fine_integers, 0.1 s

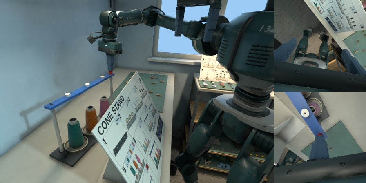R 503 -338 1079, 1 -1 -100, 43 -90 1, 0. L 350 -7 1258, 0 0 -100, 0 -100 0, 110. Base. Camera 689 363 1295, -38 -82 -42, -91 41 3
50319,-33840,107926,30521,6852,119,0,34998,-745,125781,31396,1,35,11000,0,0,0

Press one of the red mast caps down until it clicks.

50286,-34063,107377,30527,6850,-57,47,35204,-878,125717,31412,5,-4,11000,-7,-6,-4
